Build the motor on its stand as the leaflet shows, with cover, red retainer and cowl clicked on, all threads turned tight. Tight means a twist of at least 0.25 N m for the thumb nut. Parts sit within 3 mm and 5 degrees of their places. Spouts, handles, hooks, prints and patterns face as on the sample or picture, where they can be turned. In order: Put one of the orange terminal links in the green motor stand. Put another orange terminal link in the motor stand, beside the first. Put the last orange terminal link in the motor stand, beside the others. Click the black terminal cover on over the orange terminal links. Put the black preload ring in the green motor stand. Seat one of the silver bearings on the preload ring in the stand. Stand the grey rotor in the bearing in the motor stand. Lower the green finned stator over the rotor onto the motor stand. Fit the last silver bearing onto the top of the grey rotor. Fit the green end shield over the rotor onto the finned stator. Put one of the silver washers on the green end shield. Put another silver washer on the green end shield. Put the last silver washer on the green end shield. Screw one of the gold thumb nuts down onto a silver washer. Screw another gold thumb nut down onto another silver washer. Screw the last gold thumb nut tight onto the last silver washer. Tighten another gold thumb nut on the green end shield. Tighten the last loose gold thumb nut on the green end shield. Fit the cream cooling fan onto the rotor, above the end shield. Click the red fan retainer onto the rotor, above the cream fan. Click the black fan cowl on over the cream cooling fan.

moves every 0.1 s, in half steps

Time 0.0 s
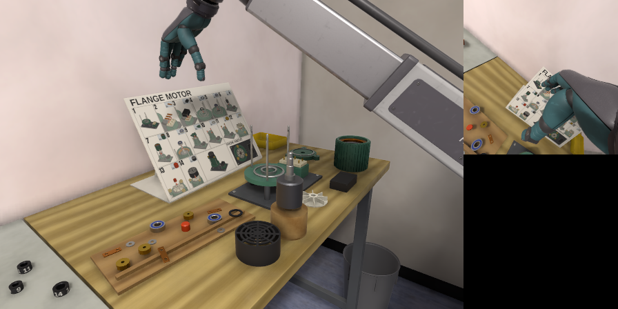C519 R471512420500600500421500561093t515490622i521603619m504605623r487605619l472601598e514477399

R500500503
R500498503
R500490503e500490500
R500480503e500480500
R500470503e500470500
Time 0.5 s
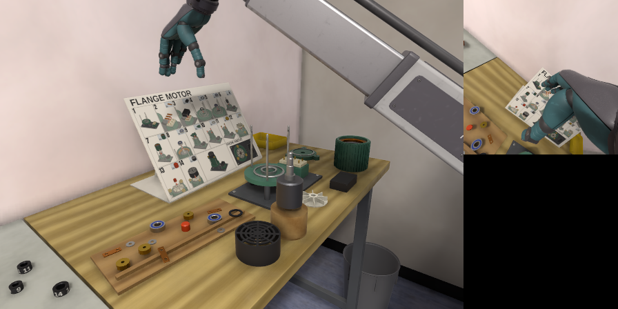C519 R471510420500600501421500561093t515490622i521603619m504605623r487605619l472601598e514475398

R500462503e500462500
R500454503e500454500
R500446503e500446500
R500448503e500448500
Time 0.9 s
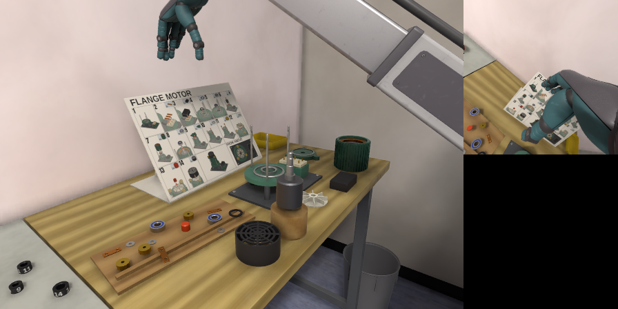C519 R471500420500600501421500561093t515490622i521603619m504605623r487605619l472601598e514465399

R500452503e500452500
R500456503e500456500
R500456503e500456500
R500452503e502452501
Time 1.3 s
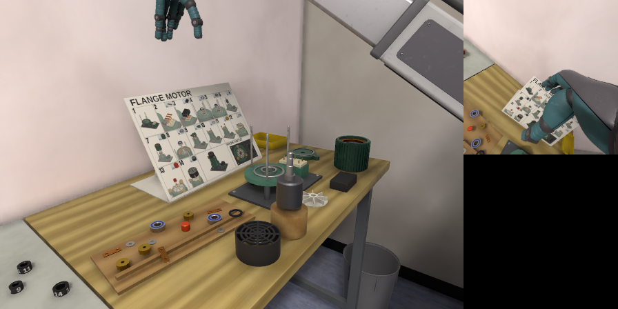C519 R471490420500600501421500561093t515490622i521603619m504605623r487605619l472601598e514455399

R500456503e500456500
R500460503e500460500
R500458503e500458500
R500454503e500454500
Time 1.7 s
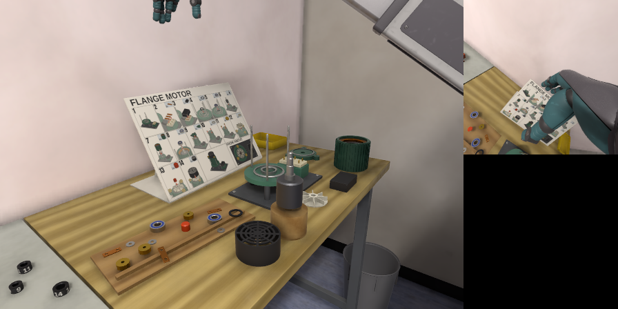C519 R471481420500600501421500561093t515490622i521603619m504605623r487605619l472601598e514446399

R500454503e500454500
R500456503e500456500
R500458503e500458500
R500458503e500458500
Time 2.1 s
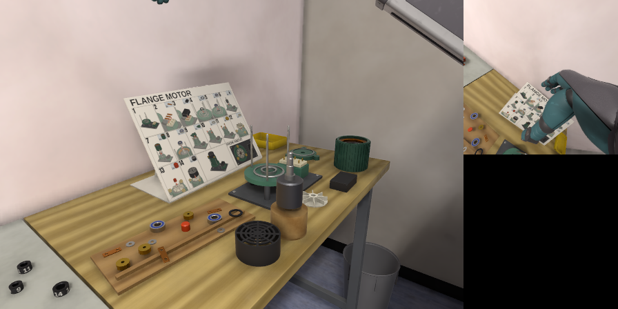C519 R471471420500600501421500561093t515490622i521603619m504605623r487605619l472601598e514436399

R500454503e500454500
R500454503e500454500
R500454503e500454500
R500454503e500454500
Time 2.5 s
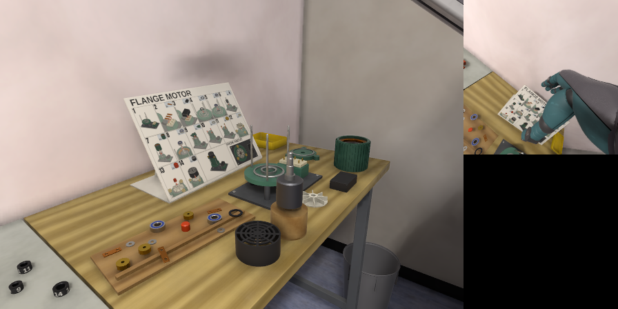C519 R471462420500600501421500561093t515490622i521603619m504605623r487605619l472601598e514427398

R500456503e500456500
R500462503e500462500
R500472503e500470500
R500480503
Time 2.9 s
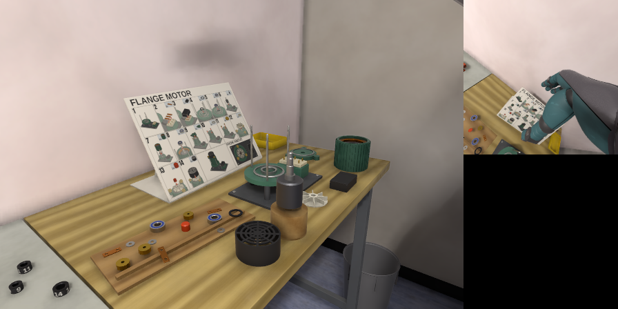C519 R471454420500600501421500561093t515490622i521603619m504605623r487605619l472601598e514419398

hold
hold
hold
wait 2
Ri499500500m500497500
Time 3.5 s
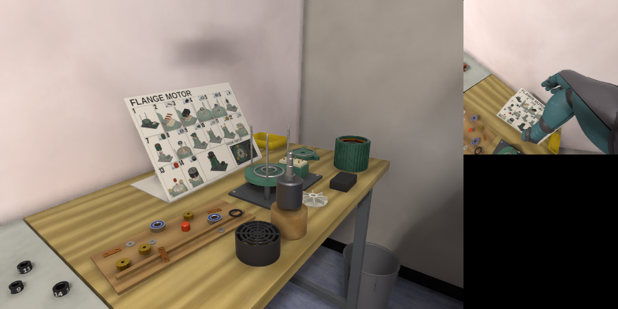C519 R471453420500600501421500561093t515490622i521603619m504605623r487605619l472601598e514418398

Ri498500500m500484501r500487503l500496502
Ri496500500m500454490r500461499l501477507
Ri495500500m501444474r502437478l506450499
Rm503454465r503446462l509443479
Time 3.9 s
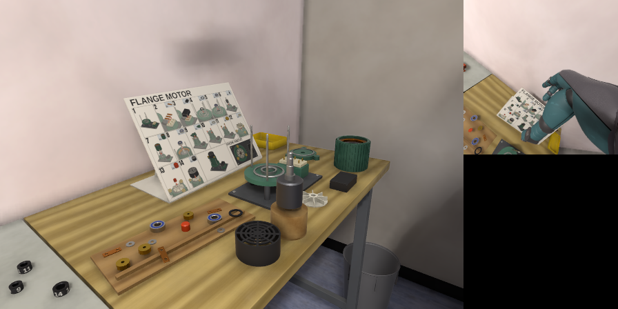C519 R471453420500600501421500561077t515490622i517603619m504560614r488563618l474575605e514417398

Rm502477474r503469462l507459471
Rr501489478l505481474
Rm500497496r501497492
Rm500499498r501499497l502498494
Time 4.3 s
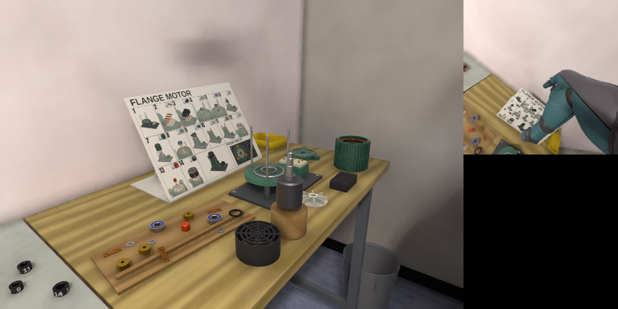C519 R471453420500600501421500561065t515490622i515603619m506537588r491532580l480533574e514417398

B498504500
Rl501500498 B493513500
B487523500
Rr500500499l501500499 B482532500
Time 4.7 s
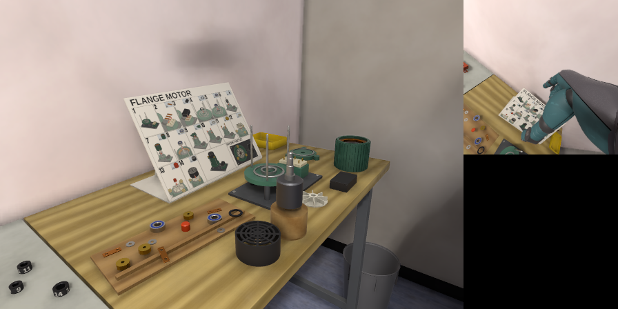C519 R470453415500600500421500561065t515490622i515603619m506537587r492532579l481533571e513417393

B478538501
B477540501
B477539500
R501500506 B480536500
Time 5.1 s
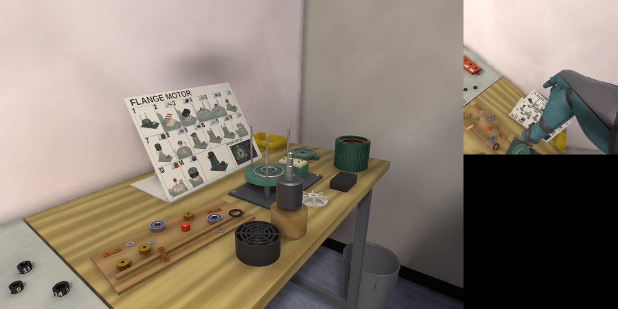C519 R467452395500600501421500561065t515490622i515603619m506537587r492532578l482533571e510417374

B483530500
R500500507 B489521500
B494510500
hold
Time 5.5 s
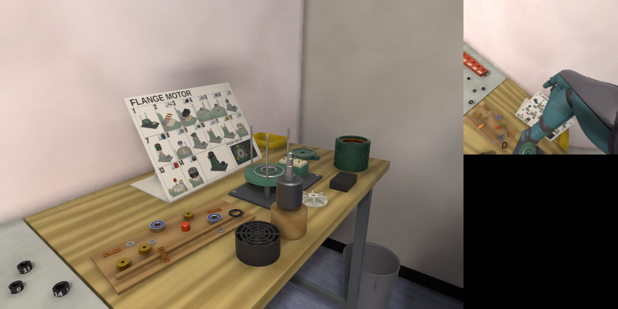C519 R465452384500600501421499561065t515490622i515603619m506537587r492532578l482533571e509417364

hold
hold
hold
R496512499500502500500t500503500i500498501
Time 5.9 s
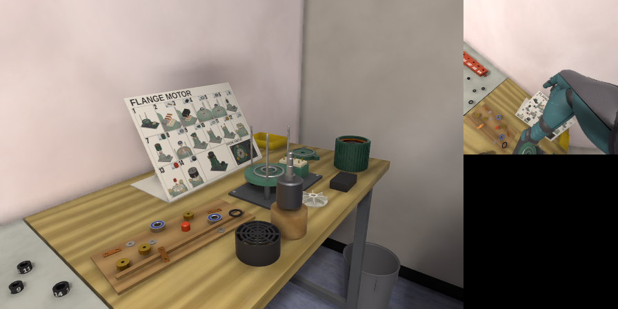C519 R465452385500600501421500561065t515490622i515603619m506537587r492532578l482533571e509417364

R494530501500504500500t500507500i500495502
R488556499500508500500t500509500i500492502
R481578496500512500500t500510500i500490503
R476596492500516500500t500509498i500491499
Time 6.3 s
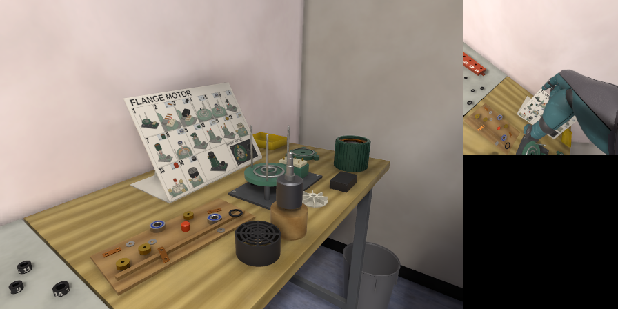C519 R463463384500600501424500565051t515499622i515595621m506537587r492532578l482533571e506427361

R476604492500516500500t500511491i500492495
R476606492500516500500t500511487i499491489
R476604492502516501500t501509488i501491486
R476604492502516501500t501509492i501490489
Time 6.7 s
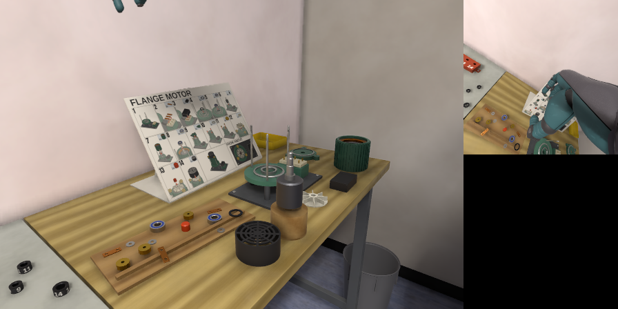C519 R458486382500600501433499574031t516513610i515582611m506537587r492532578l482533571e501447357

R476604489499516502500t501509494i502490494
R476604489499516502500t501510496i501490498
R476606492500516500500t501510498i501490499
R476606492500516500500i501495500
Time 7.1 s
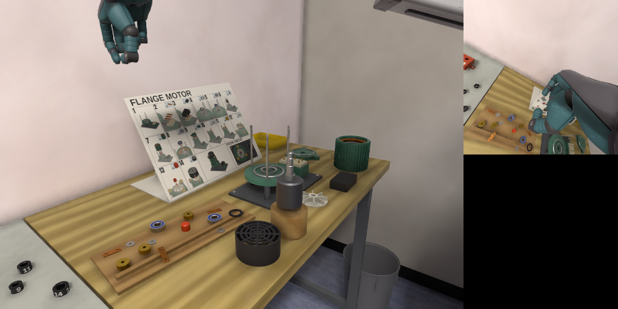C519 R452508379500600501442499581013t517525604i517570605m506537587r492532578l482533571e495466352

R476604492502516501500t501502500i501495500
R477604490502516501500
R477604490500516500500t500501500
R476604492500516500500t500502500
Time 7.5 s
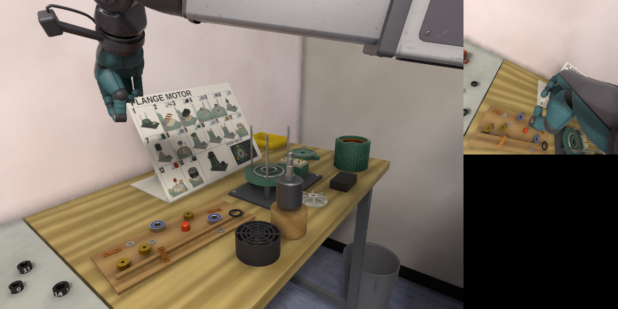C519 R447531377500600501452499588008t518528604i518565605m506537587r492532578l482533571e488485348

R476604492500516500500t500501500
R476604492500516500500t500503498i501494497m500499499r500499498l501500499
R476606492500516500500t500501500i500499500m500500501r500499500l501500500
R476606492500516500500t500501500m500500501
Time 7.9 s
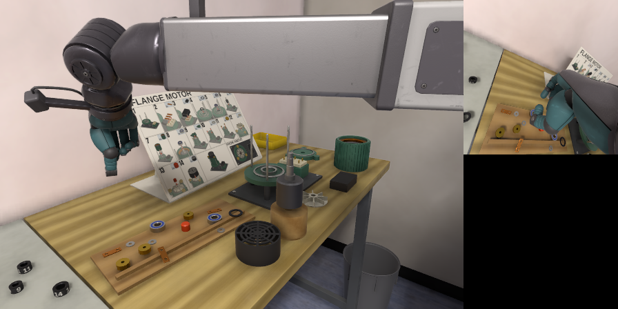C519 R442553374500600502463498593003t518531603i519562604m506536586r492531578l482532570e481504345

R476604489502516501500i499503501l500500501
R477598490502516501500
R480590493500514500500
R485568496500510500500
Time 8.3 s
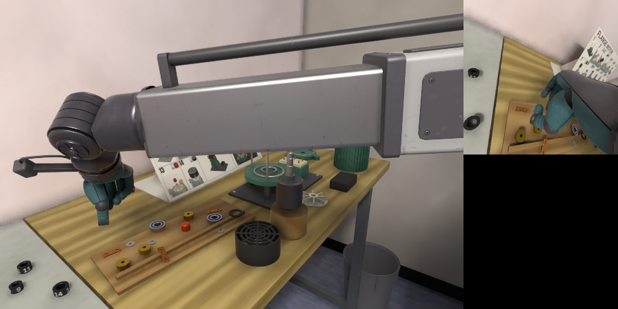C519 R437574372500600502473498596004t518531604i518564605m506536587r492531579l482532571e473523342

R490544497499506502500
R496518499
R500504500
hold
